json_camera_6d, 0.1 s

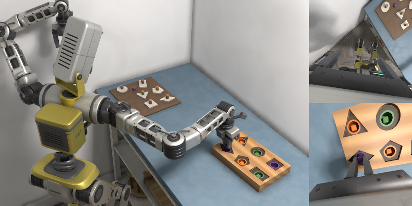R 323 182 1714, 16 74 65, 58 46 -67, 17. L -409 -264 1832, 2 82 58, 92 21 -32, 110. Base. Camera 1214, -1 -82 -58
{"right": {"position": [0.323, 0.182, 1.714], "rotation": [0.799, -0.484, 0.357, 0.580, 0.465, -0.669], "gripper": 0.017}, "left": {"position": [-0.409, -0.264, 1.832], "rotation": [0.385, -0.537, 0.750, 0.923, 0.211, -0.323], "gripper": 0.110}, "base": [0.000, 0.000, 0.000]}

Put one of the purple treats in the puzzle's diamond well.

{"right": {"position": [0.321, 0.189, 1.718], "rotation": [0.804, -0.479, 0.351, 0.573, 0.468, -0.673], "gripper": 0.014}, "left": {"position": [-0.409, -0.264, 1.832], "rotation": [0.385, -0.537, 0.750, 0.923, 0.211, -0.323], "gripper": 0.110}, "base": [0.000, 0.000, 0.000]}
